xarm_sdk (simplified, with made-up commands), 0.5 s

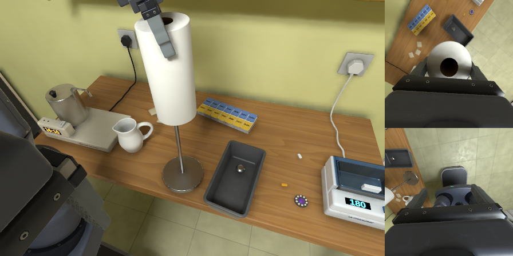R 369 75 485, 0 0 -100, 0 -100 0, 110. L 277 459 488, 22 14 -97, 54 -84 0, 91. Camera 484 99 675, -28 62 -73, 93 36 -5
right.set_servo_cartesian([369.4, 75.1, 484.8, 179.9, 0.1, 0.0])
right.set_gripper_position(850)
left.set_servo_cartesian([276.9, 459.0, 487.8, 179.9, -15.0, 32.9])
left.set_gripper_position(703)

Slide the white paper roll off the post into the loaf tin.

right.set_servo_cartesian([370.3, 75.6, 484.5, 180.0, 0.1, 0.0])
left.set_servo_cartesian([365.9, 454.5, 466.8, 180.3, -12.1, 21.6])
left.set_gripper_position(682)
